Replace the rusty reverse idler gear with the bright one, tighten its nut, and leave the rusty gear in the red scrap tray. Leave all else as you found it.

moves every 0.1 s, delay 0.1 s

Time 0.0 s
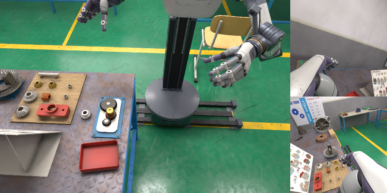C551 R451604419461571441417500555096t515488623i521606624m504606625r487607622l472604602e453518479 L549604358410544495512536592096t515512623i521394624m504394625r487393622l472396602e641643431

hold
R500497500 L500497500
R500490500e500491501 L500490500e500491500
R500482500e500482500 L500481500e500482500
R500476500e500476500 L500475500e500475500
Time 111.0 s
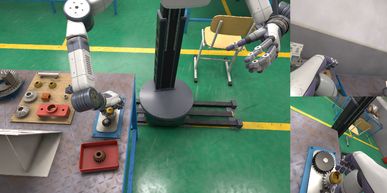C551 R463680373502600500541500591038t515520624i521573626m504573625r487573621l473575609e441597421 L567592360413544477494536593096t515512623i521394624m504394625r487393622l472396602e642632449

R499499499500442502500
R498499499500462502500
R499500499500484501500
R499500499
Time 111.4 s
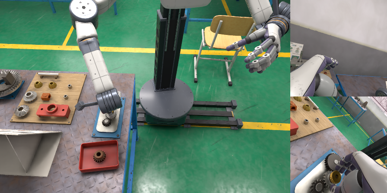C551 R463679373501600500479500598038t515520624i521573626m504573625r487573621l473575609e447595415 L567592360413544477494536593096t515512623i521394624m504394625r487393622l472396602e642632449

hold
Rt500501500i500497500m500498500r500499500l500499500
Rt500505500i500493500m500495500r500495500l500495500
R499500500i500493500m500495500
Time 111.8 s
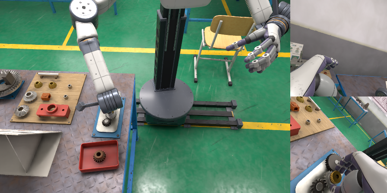C551 R463679372500600500478500597036t515521624i521571626m504572626r488573621l473575609e447594415 L567592360413544477494536593096t515512623i521394624m504394625r487393622l472396602e642632449

Rt500504500i500493499m500494500r500495500l500495500
Rt500504500i499499499m500494500r500495500l500495500
R500500500500504500500t500499500m500494500r500495500l500495500
R500500499500510500500t501505499i500494499m500498499r500493500l500493500
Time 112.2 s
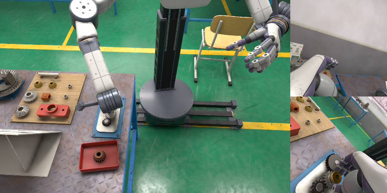C551 R462679373500600500478500598027t514525624i521568626m504566626r488566622l473568609e447594415 L567592360413544477494536593096t515512623i521394624m504394625r487393622l472396602e642632449

R500500499500525500500t502515496i500488497m500496497
R500500499500542500500t503522493i500486496m500495497e494504505
R499500500500556500500t503524493i499485496m501493498
R499500500500561500500t503525492i499483495m501493497
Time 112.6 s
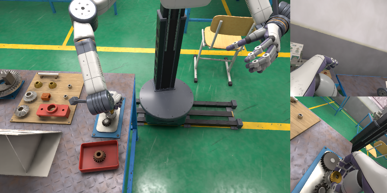C551 R462679372500600500528500596024t514527624i522567626m504565625r488560622l472562609e445596417 L567592360413544477494536593096t515512623i521394624m504394625r487393622l472396602e642632449

R499500501499562500500t504526491m501492497e467500526
R500500501499562500500i498482494
R500500501500562500500
R500500501500562499500
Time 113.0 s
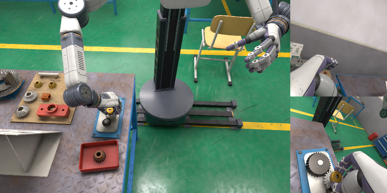C551 R462679372499600500584501554024t514527624i522567626m504565625r488560621l472562609e435596425 L567592360413544477494536593096t515512623i521394624m504394625r487393622l472396602e642632449

R500500501499562500500e463487543
R500500501499562500500
R500500501499556500500
R500500501499547499500e482483527
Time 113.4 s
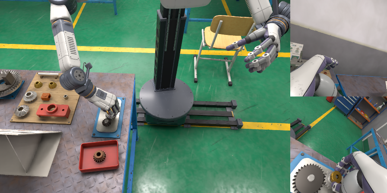C551 R462679373499600501597501475024t514527624i522567626m504565625r488560621l472562609e422592441 L567592360413544477494536593096t515512623i521394624m504394625r487393622l472396602e642632449

R500501500499538500500
R500501500499534500500
R500500500499528500500t504522493i499483495
R500500500500523500500t504524492
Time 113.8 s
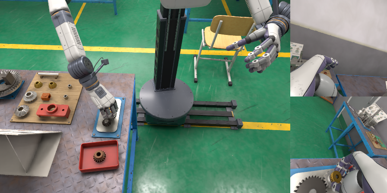C551 R462679373500600500572500431024t515527624i522567626m504565625r488560621l472562609e416586449 L567592360413544477494536593096t515512623i521394624m504394625r487393622l472396602e642632449

R500501500500520500500t503521493i498484495m500494497e499489499
R501501501500520500500t503517495i498486496m500495498
R501500501500520500500t503519494m500494498
R500500500501520500500t503520494i499485495
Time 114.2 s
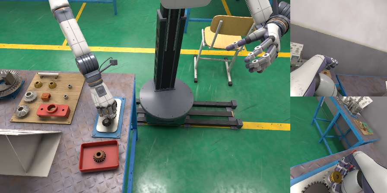C551 R462679373500600500548500412024t515527624i521567626m504565625r488560621l472562609e415583450 L567592360413544477494536593096t515512623i521394624m504394625r487393622l472396602e642632449

R500501500501522500500t504523493i499483495m501493498
R500501500500527500500t504525491i499482494m501492497
R500500500500531500500
R500500500500534500500
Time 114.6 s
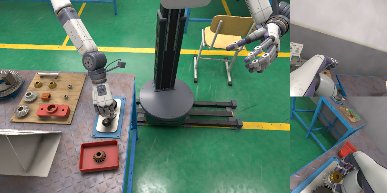C551 R462679373500600500521500402024t514527624i522567626m504565625r488560621l472562609e415585451 L567592360413544477494536593096t515512623i521394624m504394625r487393622l472396602e642632449

R500500499500542500500
R501500499500552501500t504523493i499483495m500493498e513513477
R501500499500560501500t504525491i498482494m500492497
R500500499500562501500i498482494
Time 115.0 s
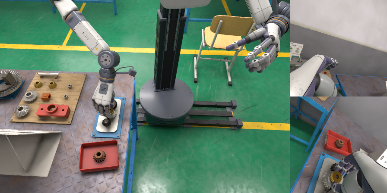C551 R462679373501600500463500407024t515527624i522566626m504565625r488560621l472562609e418589447 L567592360413544477494536593096t515512623i521394624m504394625r487393622l472396602e642632449

R500501499500562500500t504526491m501493497
R500500499501562500500e531519464
R500500499501563500500
R500500499501563501500
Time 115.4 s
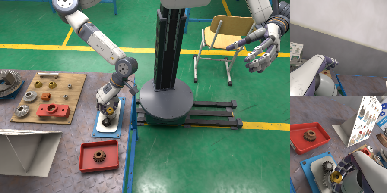C551 R462679373501600499407501464024t514527624i521566626m504565625r488560621l472562609e427597434 L567592360413544477494536593096t515512623i521394624m504394625r487393622l472396602e642632449

R500500499501563501500
R500500500501561500500e529516480
R500500500501544499500
R500500500501521499500
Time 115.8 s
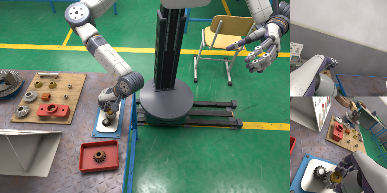C551 R462680372500600499410500543024t514527624i521566626m504565625r488560621l472562609e439604425 L567592360413544477494536593096t515512623i521394624m504394625r487393622l472396602e642632449

hold
R500500500501501500500
Rt504520494i499486496m500494498
Rt504518495i500487496m500495498
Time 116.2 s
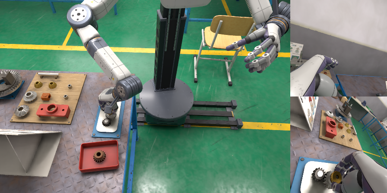C551 R462680372500600500414500552024t514527624i521566626m504565625r488560621l472562609e442605423 L567592360413544477494536593096t515512623i521394624m504394625r487393622l472396602e642632450

Rt502511497i500492498m500497499
Rt500502500i500498500m501499500
R500500500500499500500t500498500i499502500m500502500r500502500l500502500
R500500500500496500500t500497500i499504500m500504500r500504500l500504500
R500500500500486500500t500494500i499507500m500507500r500511500l500510500
R500500500500467499500r500512500l500511500
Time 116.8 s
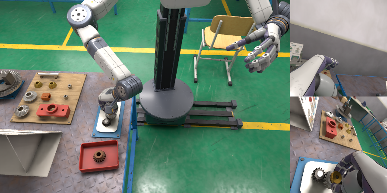C551 R462680372500600500414500550029t514524624i521569626m504567625r488562621l472564609e442605423 L567592360413544477494536593096t515512623i521394624m504394625r487393622l472396602e642632450

R500500500500450499500t501497500i500502499l500509500
R500500501500441500500t501500500e472482519
R500500501500439500500
R500500501500439500500
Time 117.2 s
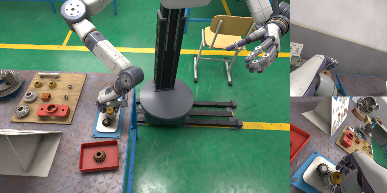C551 R462680372500600500400500496039t515520624i521573625m504573626r487573622l472575609e434601428 L567592360413544477494536593096t515512623i521394624m504394625r487393622l472396602e642632449

R500500501500439500500
R500500501500440500500e471478534
R500500501500439499500
R499500500500440499500
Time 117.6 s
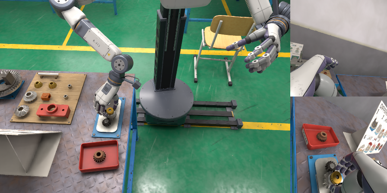C551 R462680373499600501435500424038t515520624i521573625m504573626r487574622l472575609e423594440 L567592360413544477494536593096t515512623i521394624m504394625r487393622l472396602e642632449

R499500500499444499500
R499500500499454499500e490484516
R499500500500463499500
R499499499500469499500
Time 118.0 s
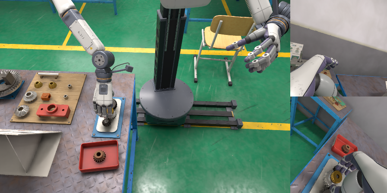C551 R463680373499600500504500400038t515520624i521573625m504573626r487574622l472575609e416587450 L567592360413544477494536593096t515512623i521394624m504394625r487393622l472396602e642632449

R499500499500472499500
R499499499500476499500
R499499499500480499500
R499500499500482500500
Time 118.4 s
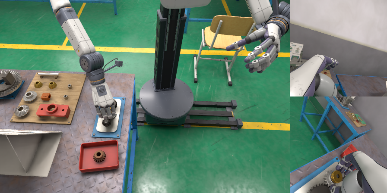C551 R462680373500600501541501409038t515520624i521573625m504573626r487574622l472575609e415583450 L567592360413544477494536593096t515512623i521394624m504394625r487393622l472396602e642632449

R499501499500482500500
R500500499500482500500
R500500500500482500500
R501500500500478500500e501513501
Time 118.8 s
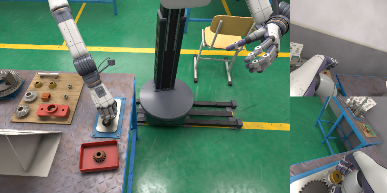C551 R462680373500600501561501421038t515520624i521573625m504573626r487574622l472575609e416582448 L567592360413544477494536593096t515512623i521394624m504394625r487393622l472396602e642632449

R500500500500471500500e503519499
R501500500500464499500
R500499500500459499500e511521485
R500500499500450500500
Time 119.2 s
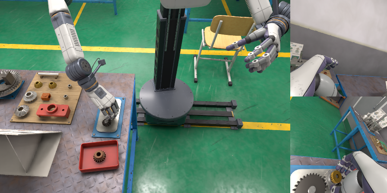C551 R462680373500600501585501448038t515520624i521573625m504573626r487574622l472575609e417588447 L567592360413544477494536593096t515512623i521394624m504394625r487393622l472396602e642632449

R500500499500443500500
R501500499500439500500
R500500499500438500500e537512457
R500500499500438501500
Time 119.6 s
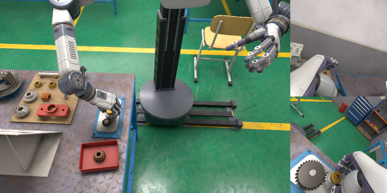C551 R462680373500600500599500516038t515520624i521573625m504573626r487574622l472575609e426596436 L567592360413544477494536593096t515512623i521394624m504394625r487393622l472396602e642632449

R500500499500439501500
R500500500500439501500e536500467
R499500500500438501500
R499499499500438502500e525490478
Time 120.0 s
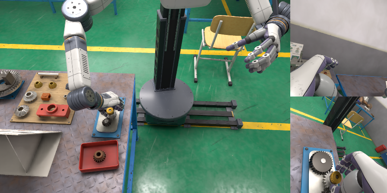C551 R463680373502600500556499583038t515520624i521573625m504573626r488574622l472575609e440599422 L567592360413544477494536593096t515512623i521394624m504394625r487393622l472396602e642632449

R499500499500447502500
R499499498500468502500
hold
hold
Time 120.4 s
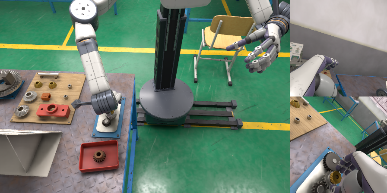C551 R463680373501600500491500600038t515520624i521573625m504573626r487574622l472575609e447596416 L567592360413544477494536593096t515512623i521394624m504394625r487393622l472396602e642632449

hold
R499500500t500504500i500498500m500496499r500497500l500496500
R499500501t500505500i500496500m500494499r500495500l500495500
Rt500505500m500495500r500495500l500495500
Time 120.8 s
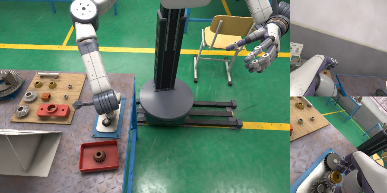C551 R462680372500600500490500599037t515521624i521573625m504572625r488573622l472574609e447596415 L567592360413544477494536593096t515512623i521394624m504394625r487393622l472396602e642632449

R500500501500501500500t500504500i500496500m500496500r500495500l500495500
R500500500500506500500t500499500i500496500m500496500r500495500l500495500
R500500500500514500500m500495500r500495500l500495500
R500501500500532500500t500502500i500501500m500501500
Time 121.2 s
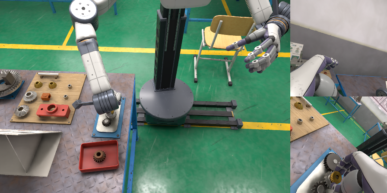C551 R462680373500600500492500600028t515524624i521568625m504566625r488566622l472567609e447596416 L567592360413544477494536593096t515512623i521394624m504394625r487393622l472396602e642632449

R500501500499549500500t501513497i500496499m500498499l500499500e485503511
R499501500499560500500t502523494i500490498m501495498
R499500500500563500500t504528491i500485496m501493498
R499500501500562499500t504526491m500492497e464497533
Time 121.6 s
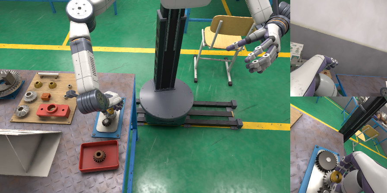C551 R462680372499600500547501588025t514527624i521568625m504566625r488563621l472565609e442597420 L567592360413544477494536593096t515512623i521394624m504394625r487393622l472396602e642632449

R499500501500563499500t505527491i499484495m500490497r500498500l500498500
R500500502500563500500t505526491
R500500501500563500500
R500500501499563500500e467482542
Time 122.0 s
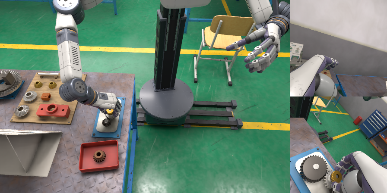C551 R462680372499600501597500524024t513528624i522567625m504565625r488562622l472563609e428596433 L567592360413544477494536593096t515512623i521394624m504394625r487393622l472396602e642632449

R500500501499560500500
R500500501499548500500
R501500501499534499500e490486515
R501500501499525500500
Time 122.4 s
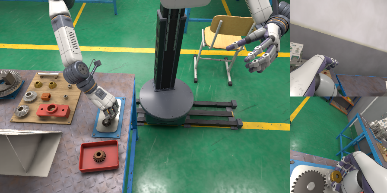C551 R462680373499600501586501449023t514528624i522568625m504565625r488561621l472563609e418589447 L567592360413544477494536593096t515512623i521394624m504394625r487393622l472396602e642632449

R500500501499523500500
R500500501500523500500
R501500501500523500500
R501500501500522500500
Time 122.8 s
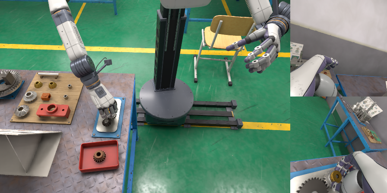C551 R462680373500600500565500424023t514528624i522568625m504565625r488561621l472563609e416585450 L567592360413544477494536593096t515512623i521394624m504394625r487393622l472396602e642632449

R501500500500521500500t506526491i498483495e498503506
R501500500500521500500
R501500500500521500500
R501500500500521500500e500511504
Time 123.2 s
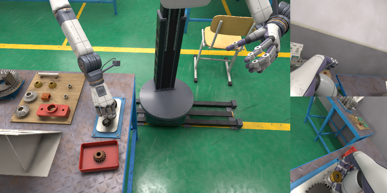C551 R462680373500600500541500409024t515528624i521568625m503565625r488561621l472563609e415585452 L567592360413544477494536593096t515512623i521394624m504394625r487393622l472396602e642632449

R501500500501528500500e500516506
R501500500500539500500
R501500500499543500500
R501500499499530500500
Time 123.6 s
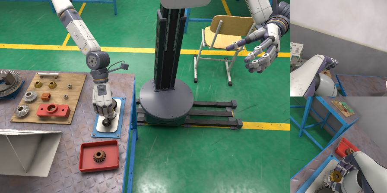C551 R462680373500600500498500400023t516528624i521568625m503565625r488561621l472563609e416592453 L567592360413544477494536593096t515512623i521394624m504394625r487393622l472396602e642632449

Rt503526491m501492497
hold
hold
Rt504532487i499480493m501491496
Rt506545476i499472489m501486494
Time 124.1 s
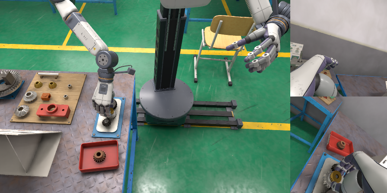C551 R462680373500600500480500402023t515528624i521567625m504564625r488561621l472563609e416593452 L567592360413544477494536593096t515512623i521394624m504394625r487393622l472396602e642632449

Rt507547474i499471488m501486493
R501500499500501500500t507548473i499469487m501484493r500498500l500498500
R501500499500505500500
R502500498501508500500
R502500498501510500500
R502500498501511500500
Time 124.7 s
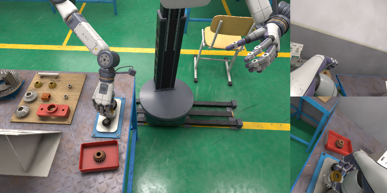C551 R462680373500600500473500404022t514529624i524567625m504564625r488559621l472561609e417594451 L567592360413544477494536593096t515512623i521394624m504394625r487393622l472396602e642632449

R502500498500511500500
R502500498500511500500
R501500499500511500500
R501500499501511500500t513548473m501482492
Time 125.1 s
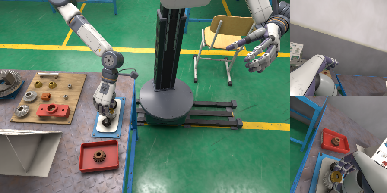C551 R463680373500600499459500409022t510529624i524565625m504565626r488559621l472561609e418596449 L567592360413544477494536593096t515512623i521394624m504394625r487393622l472396602e642632449

R501500499501511500500
R501500498501511500500t516547473
R501500499500511500500
R501500499500511500500
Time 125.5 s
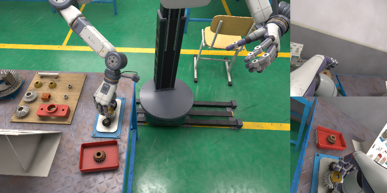C551 R463680373500600500447500415022t510529624i525565625m504565626r488559621l472561609e420598447 L567592360413544477494536593096t515512623i521394624m504394625r487393622l472396602e642632449

R501500499501511500500
R501500498501511500500t516548472i495471486
R501500498501512500500
R501500498500512500500
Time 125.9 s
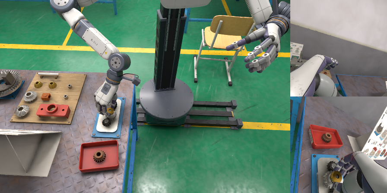C551 R463680373500600500436500424022t510529624i524565625m505565626r488559621l472561609e422600445 L567592360413544477494536593096t515512623i521394624m504394625r487393622l472396602e642632449

R501500499501512500500t518548472
R500500499501512500500
R500500499501512500500
R500500499500511500500
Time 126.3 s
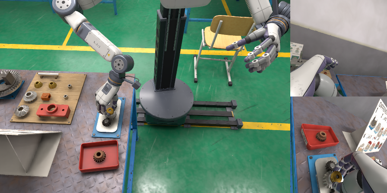C551 R463680373500600500424500435022t513528624i524565625m504565626r488559621l472561609e424603443 L567592360413544477494536593096t515512623i521394624m504394625r487393622l472396602e642632449

R500500499500507500500
Rt517549471i496470486
R500500499501502500500
hold
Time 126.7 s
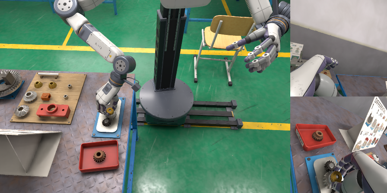C551 R463680373500600499420500439023t516528624i522566625m504565626r488559621l472561609e425604442 L567592360413544477494536593096t515512623i521394624m504394625r487393622l472396602e642632449

Rt505546473i499471487
R505499506501502499500t491510496i500478491m500487495r500497500l500497500
R506497507501504500500t491503501m500489496
R507498507501505500500t492503500i503479491m501489495r500496500l500497500
